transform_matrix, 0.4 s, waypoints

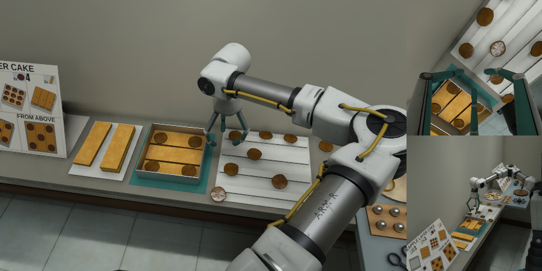R 612 -194 875, 2 2 -100, -99 -16 -3, 58, tips 0 -36 199, 30 17 199, -30 18 199. Base. Camera 8 -210 1610, 64 9 -77, 11 -99 -2
matrix: 0.159 -0.987 0.022 0.612 -0.987 -0.159 0.023 -0.194 -0.019 -0.025 -0.999 0.875; gripper: 0.058; thumb: 0.000 -0.036 0.199; index: 0.030 0.017 0.199; middle: -0.030 0.018 0.199
base: 0.000 0.000 0.000

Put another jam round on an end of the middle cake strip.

matrix: -0.045 -0.999 -0.004 0.601 -0.999 0.045 0.000 -0.295 0.000 0.004 -1.000 0.855; index: 0.031 0.017 0.199; middle: -0.031 0.018 0.199
